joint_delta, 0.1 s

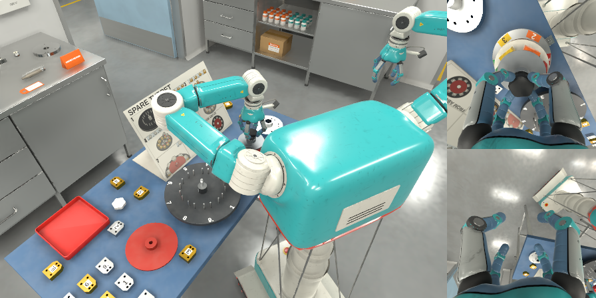R joints 26 138 -12 122 -42 81 111, 278 -410 269, 0 0 -100, 0 100 0, 71, tips 0 -42 123, 42 0 123, 0 42 123, -42 0 123. L joints 90 47 -67 123 -81 91 -46, 339 110 137, 1 -1 -100, -77 -63 0, 32, tips 0 23 123, 23 0 122, 0 -23 122, -23 0 122. Torso joints 410. Base. Camera -421 544 908, 66 -28 -70, -40 -91 -2

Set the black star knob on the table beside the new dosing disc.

R502500498501500500500499t500500500i500500500m500500500r500500500 L512503490499508492777485t500471482i462500472m500537473r537500474 B500500500
